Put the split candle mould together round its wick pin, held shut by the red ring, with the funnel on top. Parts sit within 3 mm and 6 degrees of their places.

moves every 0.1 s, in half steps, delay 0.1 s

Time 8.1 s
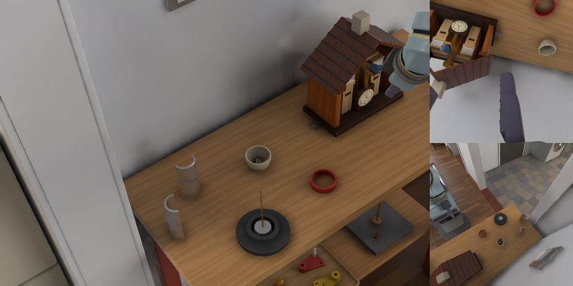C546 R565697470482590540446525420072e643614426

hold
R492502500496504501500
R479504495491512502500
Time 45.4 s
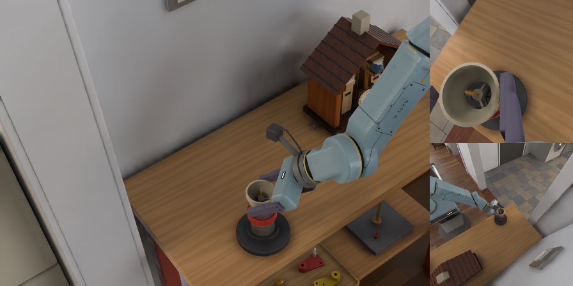C546 R503733450423558525531500595070e595645457

R516484496
R530468492
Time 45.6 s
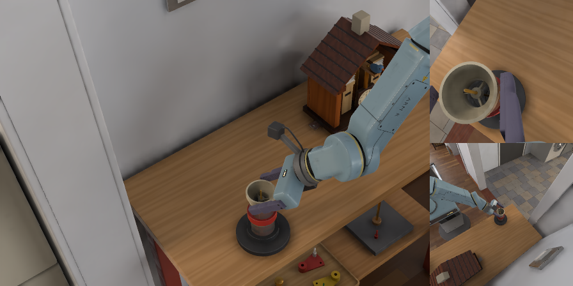C546 R504732450423558525531500595070e596644457

R543456488
R550450487
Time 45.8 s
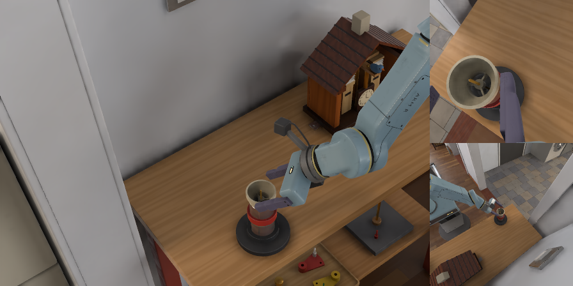C546 R507728449423558525531500595070e599641456

R547452487
R536464489
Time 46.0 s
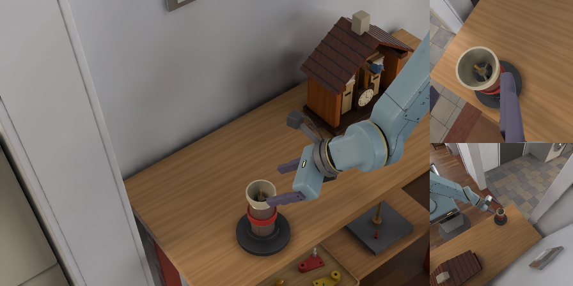C546 R513723448423558525531500595070e604635453

R522478494
R509492498
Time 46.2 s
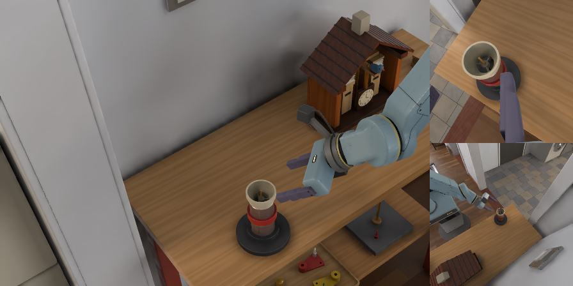C546 R516719446423558525531500595070e609631451

hold
R500500500
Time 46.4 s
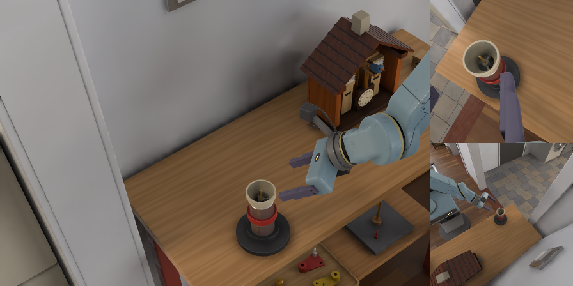C546 R517719446423558525531500595070e611630450

hold
hold
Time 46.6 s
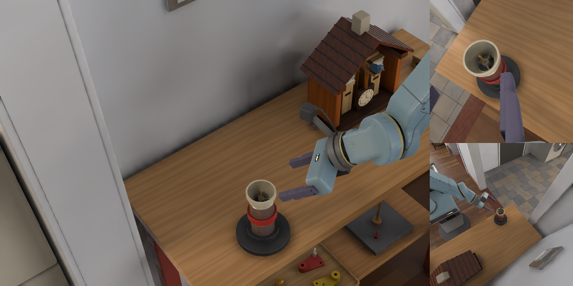C546 R517718446423558525531500595070e611630450

hold
hold
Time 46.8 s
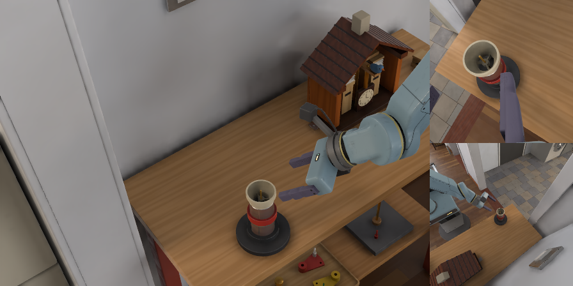C546 R517718446423558525531500595070e611630450

hold
hold
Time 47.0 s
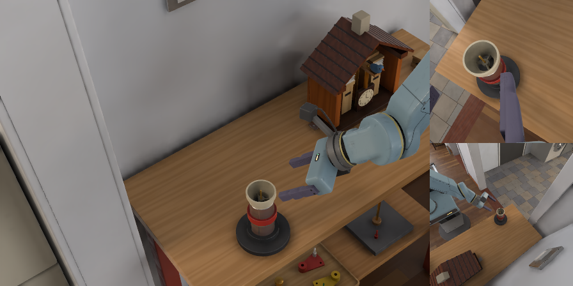C546 R517718446423558525531500595070e611630450

hold
hold
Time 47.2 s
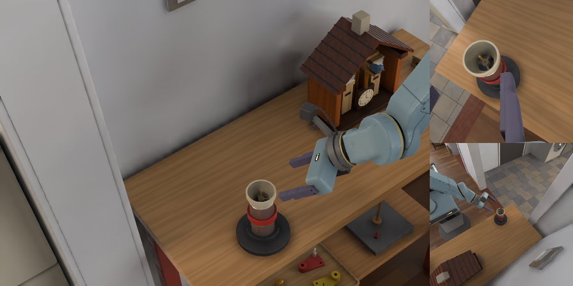C546 R517719446423558525531500595070e611630450

done
